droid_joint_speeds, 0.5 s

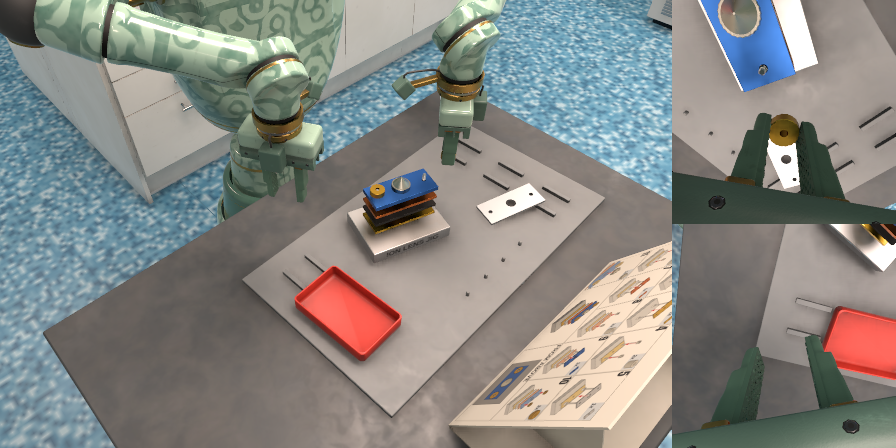R joints 121 34 -122 104 131 -82 135, 462 -168 1049, 0 0 -100, 77 64 0, 36. L joints 108 21 -109 84 130 -92 134, 523 105 1036, 1 0 -100, -74 67 0, 23. Torso joints 370. Base. Camera 1038 -434 1668, -57 35 -74, 54 84 -2

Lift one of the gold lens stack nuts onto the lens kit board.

[-0.13, -0.71, 0.04, -0.64, 0.23, 0.06, 0.50, 0.67, -0.19, 0.42, 0.10, 0.09, -0.22, -0.04, -0.91, 0.83, 0.000, 0.000, 0.000, 0.000]
